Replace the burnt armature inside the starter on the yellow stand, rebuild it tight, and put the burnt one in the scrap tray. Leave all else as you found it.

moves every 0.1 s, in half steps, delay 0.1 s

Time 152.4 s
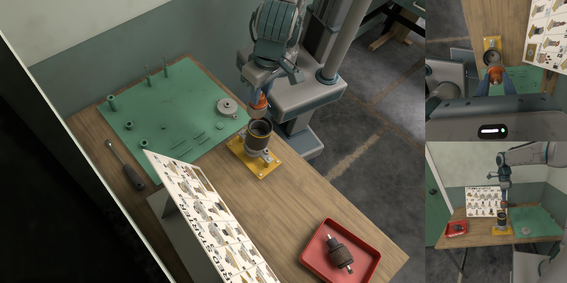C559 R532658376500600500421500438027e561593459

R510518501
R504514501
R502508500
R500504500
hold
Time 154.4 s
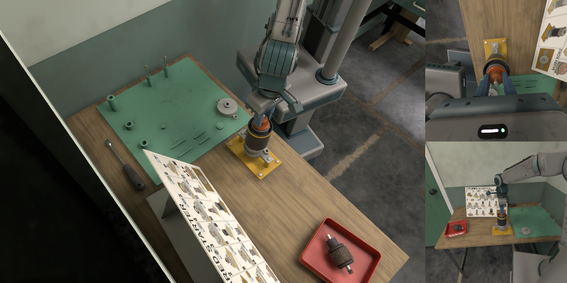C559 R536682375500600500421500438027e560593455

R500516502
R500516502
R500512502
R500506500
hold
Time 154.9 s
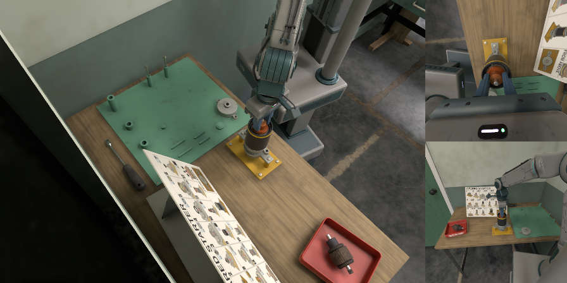C559 R536686375500600500421500438027e560594453

hold
R500504500500500500516
hold
hold
hold
R500486502
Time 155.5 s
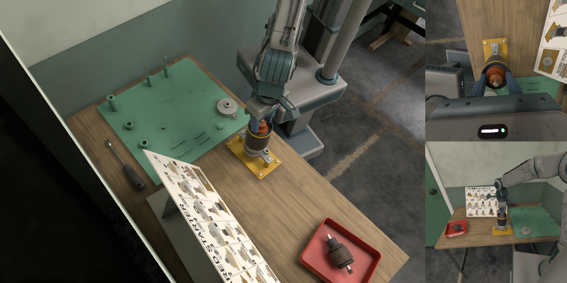C559 R536687375500600500421500438043e560594453

R500462502
R498442502
R497432507
R489444522
R479470548
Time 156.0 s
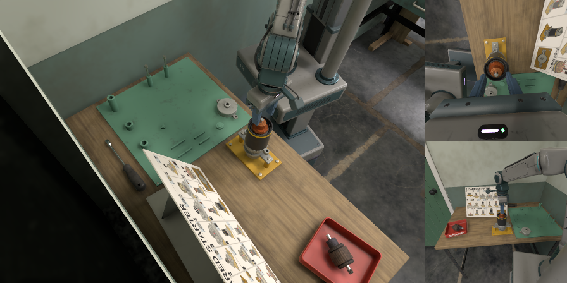C559 R536676376500600500421500438043e561593457

R466494572500500500504
R460514587
R458534589500500500515
R460554585
R463566578500500500513
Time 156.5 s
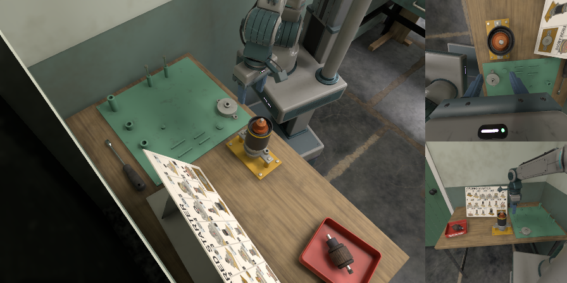C559 R527676395500600500421500438060e563591471

R467572576
R468576569500500502512
R469580563
R475582552
R485584535502500500500
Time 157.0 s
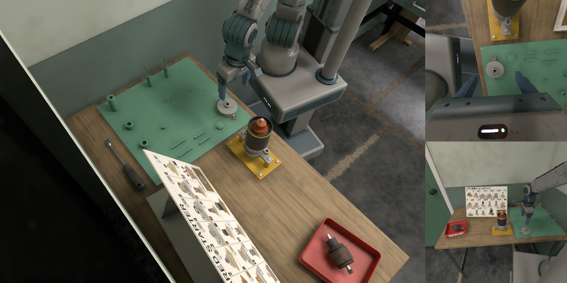C559 R518696415500600499421499438085e563591475

R492570517
R497546507
R500524502
R500516502
R500512500
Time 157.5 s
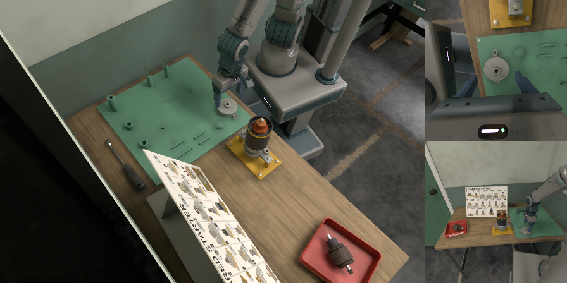C559 R516712420500600500421500438085e558591467

R500506500
R500502500
hold
hold
R500522498
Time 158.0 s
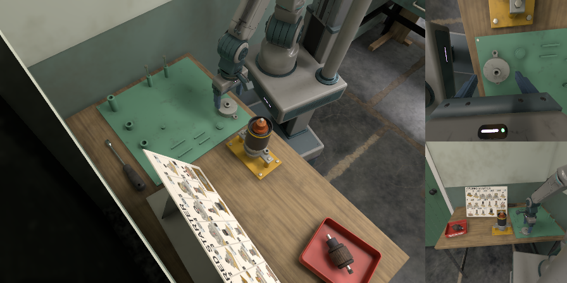C559 R516714420500600500421500438085e557592466

R498544498
R498552500
R500546502
R500534500
R500522500
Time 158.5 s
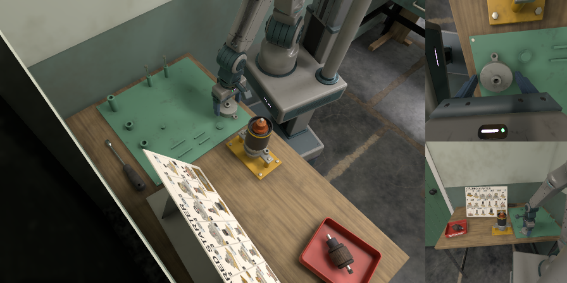C559 R515725420500600500421500438085e552594457

R500510500
hold
R500500500
R500500500500500500460
R500500500500500500460
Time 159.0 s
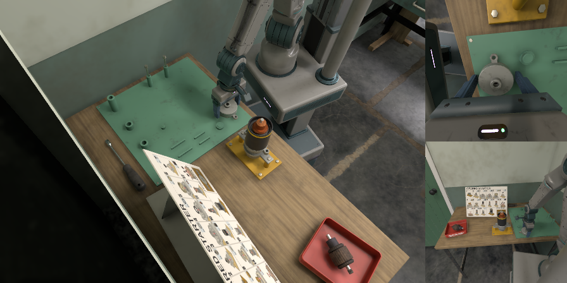C559 R515727420500600500421500438084e551595454

R500500500500500500460
R500500500500500500490
R500500500500500500490
R500500500500500500490
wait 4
R500486500
R500468500
R502450498
R503436493
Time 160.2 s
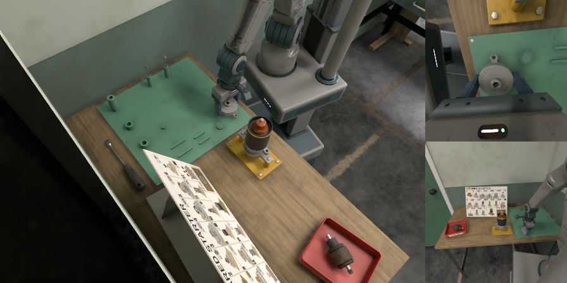C559 R515723420500600500421500438071e553594457

R508430483
R514432470
R517434461
R518432459
R520432459
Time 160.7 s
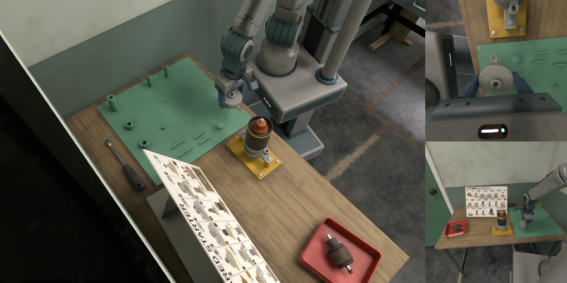C559 R518705413500600500421500438071e559591468

R520434459
R520432455
R521432452
R525434448
R528436441
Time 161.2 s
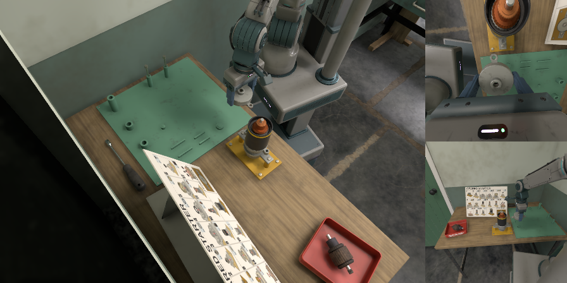C559 R524687401500600500421500438071e562591472

R534444428
R538456418
R537476420
R532494431
R520506457
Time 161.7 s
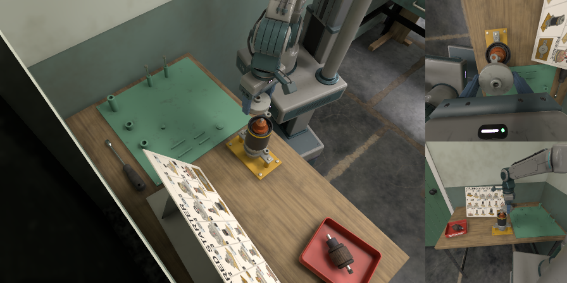C559 R533674382500600501421500438071e561592462

R510510482
R501508496
R500506498
R500504498
R502502498
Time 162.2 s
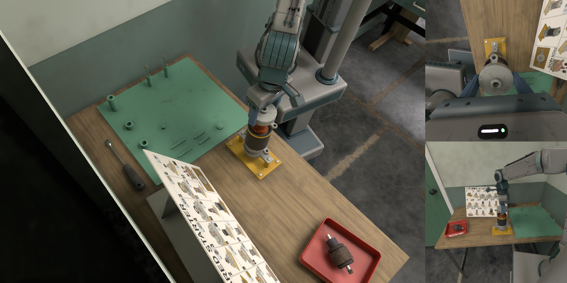C559 R536676375500600500421500438071e560593457

hold
R500500500
hold
hold
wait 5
R500508500
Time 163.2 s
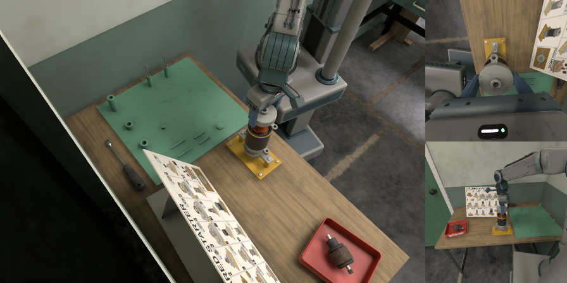C559 R536676375500600500421500438071e560593457

R500520500
R500526500e507500493
R500526502
R502522500
R498518500
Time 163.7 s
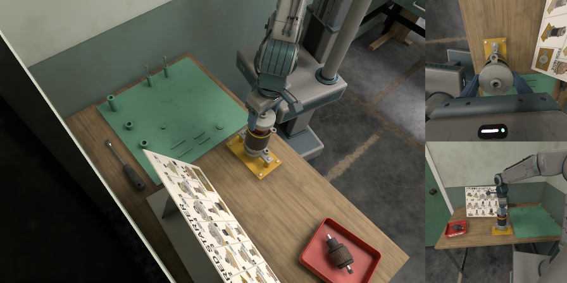C559 R536681375500600500421500438071e561593455

R500516500
R500514500
R500516500
R500514502
R500508502
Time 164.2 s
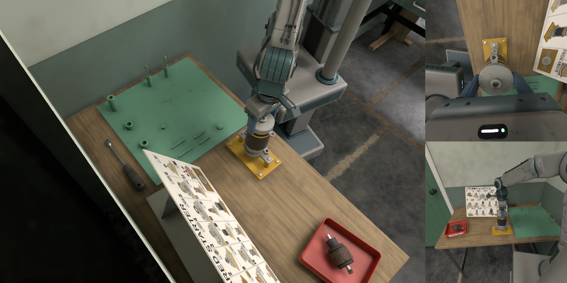C559 R536686375500600500421500438071e560594453

hold
hold
R500504500500500500514
hold
hold
hold
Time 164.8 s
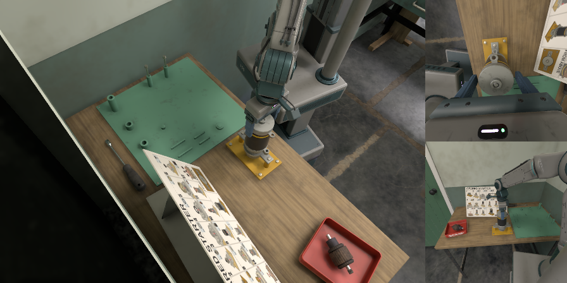C559 R536687375500600500421500438085e560594453

R498484500
R498460500
R498442502
R497432505
R484442514
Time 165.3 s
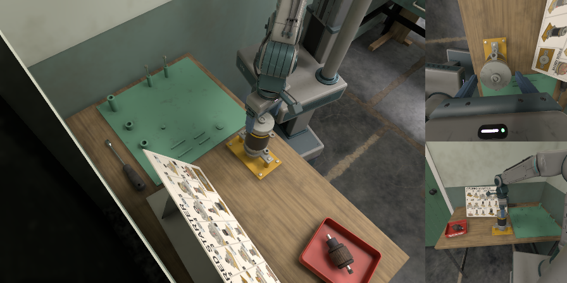C559 R536680375500600500421500438085e561593455

R462466530
R440488545
R426500559
R419506566500500500491
R415510567
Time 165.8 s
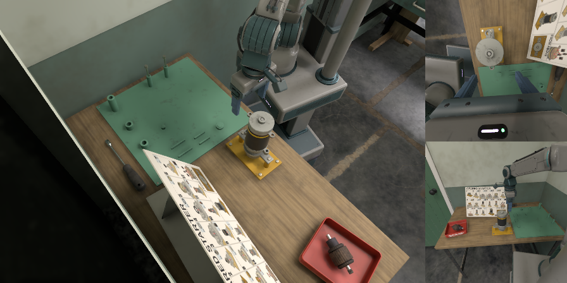C559 R524672385500600500421500438085e560592462

R415514567500500500490
R415516567
R417516567500500500492
R417516565
R415516567500500502492
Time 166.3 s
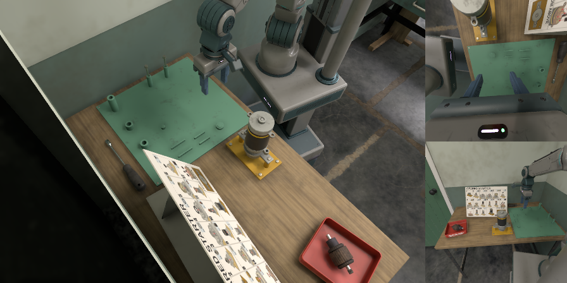C559 R501676403501600500421500438060e557591466

R415516567
R415516567500500500492
R415516565
R415516567500500502492
R415514567
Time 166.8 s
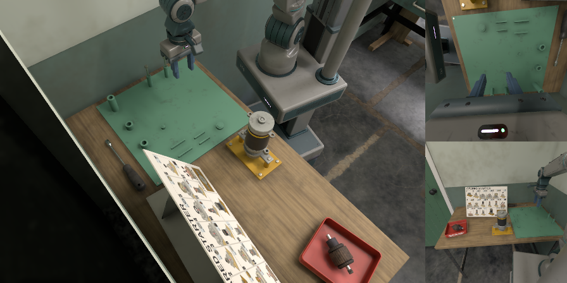C559 R477680422501600499422500438044e550593463

R417516567502500500491
R417516567
R420518562500500502493
R428522557
R444532545
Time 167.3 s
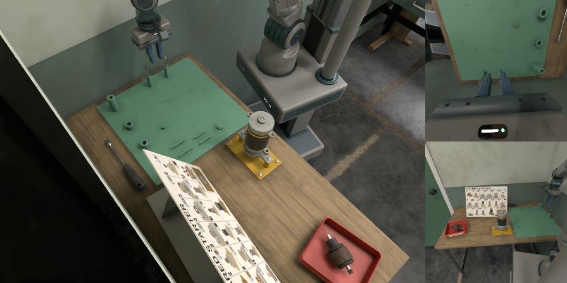C559 R455685440500600500422500438020e536597458

R466542527
R484542513
R492532503
R498524502
R500516502
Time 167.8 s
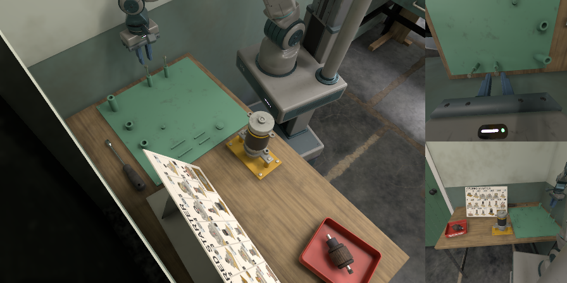C559 R446694447500600500422500438020e527602456

R500510500
R500506498
R500504500
hold
hold
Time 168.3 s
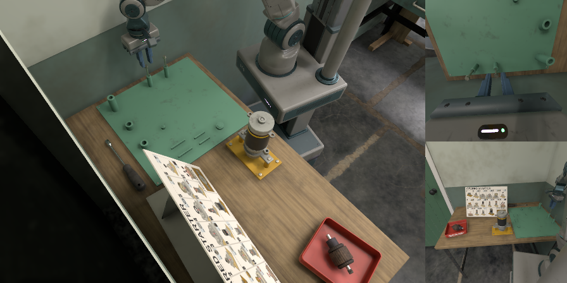C559 R446697447500600500422500438020e526602455

hold
R502510498500506498496
R503520495500510498500e496506484
R501524496500508500500
R502518498
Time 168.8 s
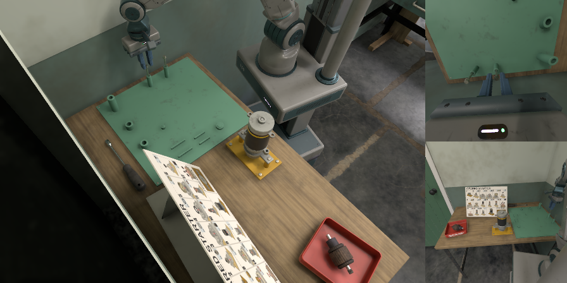C559 R446700446500600500419500442016e525603454

R500510500
hold
R500500500
R500500502500500500483
hold
